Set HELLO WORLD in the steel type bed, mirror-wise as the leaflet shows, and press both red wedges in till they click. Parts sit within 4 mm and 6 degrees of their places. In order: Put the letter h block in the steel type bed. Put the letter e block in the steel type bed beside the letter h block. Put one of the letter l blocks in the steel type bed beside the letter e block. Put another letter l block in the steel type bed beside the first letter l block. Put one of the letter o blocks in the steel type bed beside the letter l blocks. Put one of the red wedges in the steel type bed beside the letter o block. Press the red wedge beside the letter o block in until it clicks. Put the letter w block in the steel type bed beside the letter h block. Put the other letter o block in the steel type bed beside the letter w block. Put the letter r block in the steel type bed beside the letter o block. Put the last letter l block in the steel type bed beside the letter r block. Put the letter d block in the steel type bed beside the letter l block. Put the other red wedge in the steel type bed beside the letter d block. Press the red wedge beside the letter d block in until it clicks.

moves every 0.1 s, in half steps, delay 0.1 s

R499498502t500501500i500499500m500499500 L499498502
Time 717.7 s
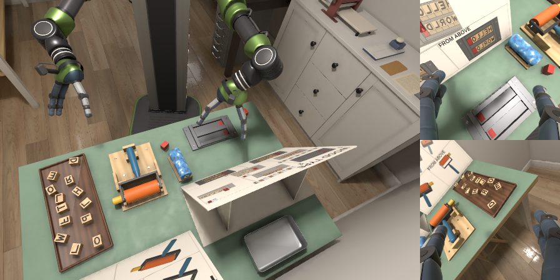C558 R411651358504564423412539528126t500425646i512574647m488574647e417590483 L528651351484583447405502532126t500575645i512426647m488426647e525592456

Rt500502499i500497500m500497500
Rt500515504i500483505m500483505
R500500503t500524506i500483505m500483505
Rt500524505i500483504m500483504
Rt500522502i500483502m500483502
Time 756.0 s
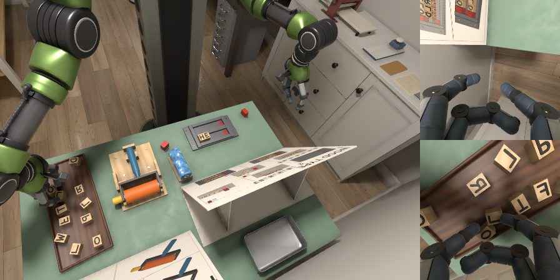C558 R407672303501600497502497400008t500476645i512523646m488478598e434582362 L594646379525588459467548582008t500524646i512477647m488521597e539590461

R500494503
R503492500
R505490496
R506492495
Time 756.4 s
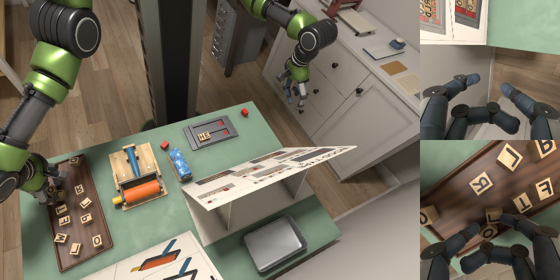C558 R407672304501600497502497400008t500476645i512523646m488478598e434583363 L594646379525588459467548582008t500524646i512477647m488521597e539590461

R505492496
hold
hold
hold
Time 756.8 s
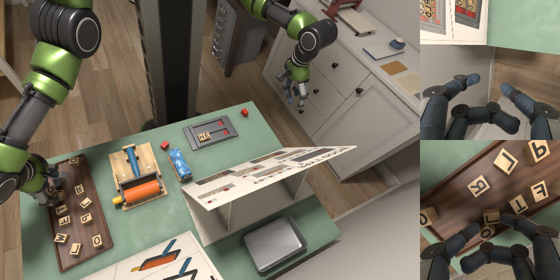C558 R408671303501600497502497400008t500476645i512523646m488478598e434583363 L594646379525588459467548582008t500524646i512477647m488521597e539590461

R500500503500510500500
R502500501500520500500
R502502501500536500500
R501504498500544500500
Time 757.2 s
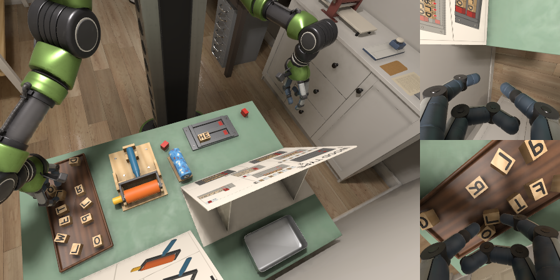C558 R408671303501600497497497400008t500476645i512523646m488478598e434583362 L594646379525588459467548582008t500524646i512477647m488521597e539590461

R500510500500542500500
R502514501500530500500
R500516503
R500514503
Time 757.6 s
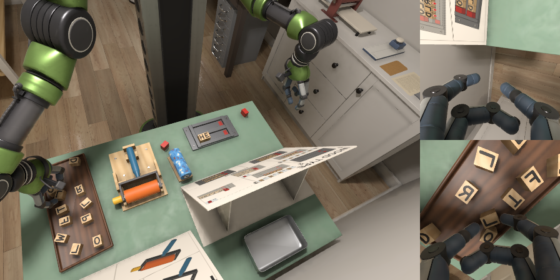C558 R408673303500600497475497403008t500476645i512523646m488478598e432581361 L594646379525588459467548582008t500524646i512477647m488521597e539590461

hold
hold
hold
Rt500505500i500495500
hold
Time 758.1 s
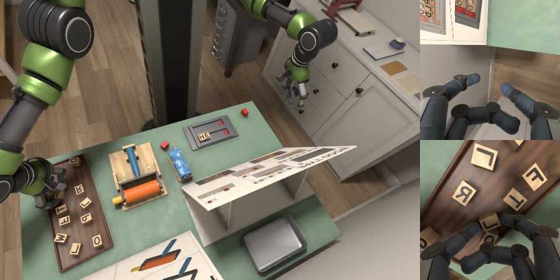C558 R408675303500600497472497404008t500476645i512523646m488478598e431581360 L594646379525588459467548582008t500524646i512477647m488521597e539590461

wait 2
Rt500502500i500496501
Rt500503500i500495501
Ri500493500
Rt500504500i500493499
Rt500504499i500493497
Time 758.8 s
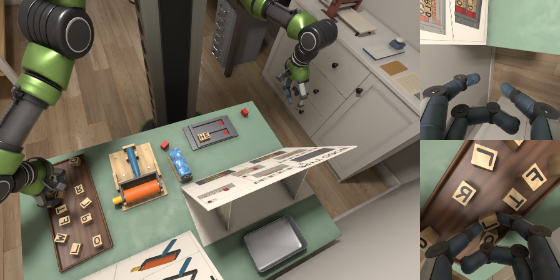C558 R408675303500600497472497404001t500480646i512518648m488478598e431581360 L594646379525588459467548582008t500524646i512477647m488521597e539590461

Rt500504498i500494497
hold
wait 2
R502494501497500500500
R502490501496500502500
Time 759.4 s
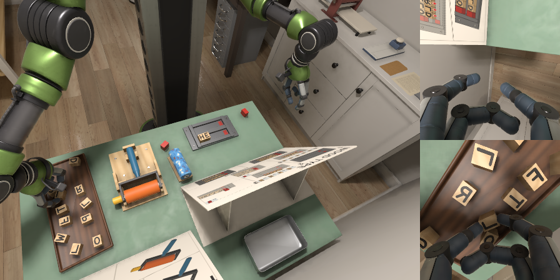C558 R408675303500600497472497404000t500481645i512518647m488478598e431581360 L594646379525588459467548582008t500524646i512477647m488521597e539590461

R502484504490500503500
R502476504486500505500
R506468509480500507500
R510462510476500509500
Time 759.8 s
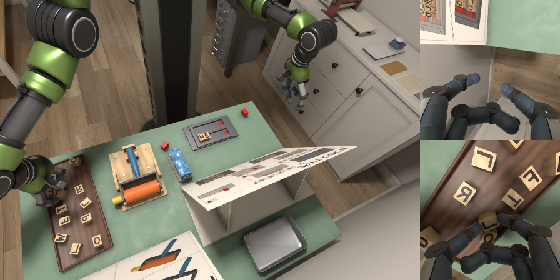C558 R408673303499600494473494404000t500481645i512518647m488478598e433583364 L594646379525588459467548582008t500524646i512477647m488521597e539590461

R521460518470498510500
R533462522466498509500
R549466531463496510500
R561468538458494509500
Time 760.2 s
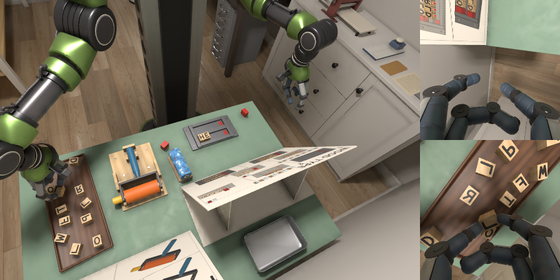C558 R411667304494597477474476406000t500481645i512518647m488478598e440589379 L594646379525588459467548582008t500524646i512477647m488521597e539590461

R577468547460492507500
R591466555462490504500
R607466560473490500500
R620466564482488494500
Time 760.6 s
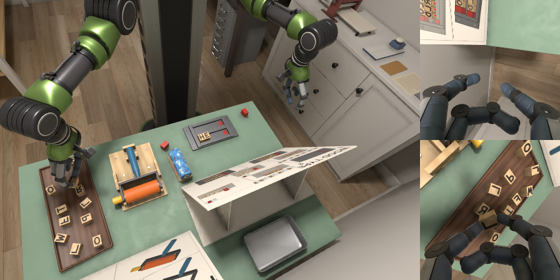C558 R422661311490589456479455413000t500481645i512518647m488478598e448592402 L594646379525588459467548582008t500524646i512477647m488521597e539590461

R627472567494486488500
R632478571502484484500
R636486571507482480500
R638494573508480479500
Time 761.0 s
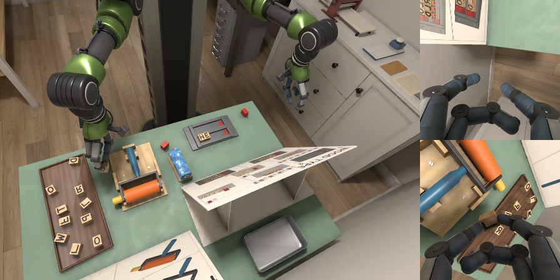C558 R441656320496586449483449415000t500481645i512518647m488478598e450590420 L594646379525588459467548582008t500524646i512477647m488521597e539590461

R640500574509480477500
R640502574509480477500
R640502574511482478500
R639504571513482480500
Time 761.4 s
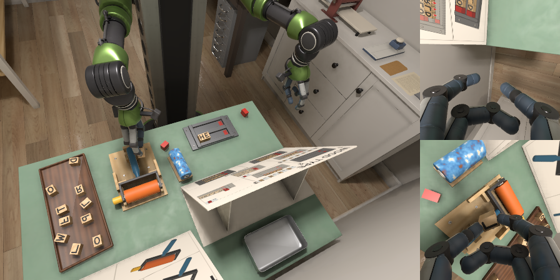C558 R467655333513588454487456411000t500481645i512518647m488478598e443588428 L594646379525588459467548582008t500524646i512477647m488521597e539590461

R639508571518482486500
R639514568525482493500
R638520565532484504500
R638528563538486516500
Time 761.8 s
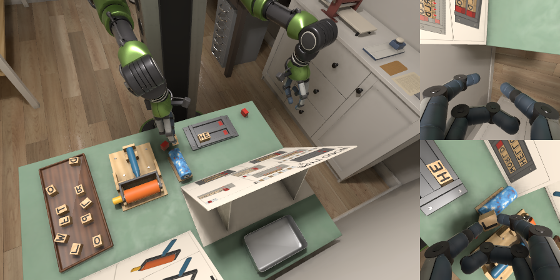C558 R488656344523589462491463408000t500481645i512518647m488478598e435588424 L594646379525588459467548582008t500524646i512477647m488521597e539590461

R634532562538486526500
R627534557537488530500
R606536549532490531500
R580538537525492526500
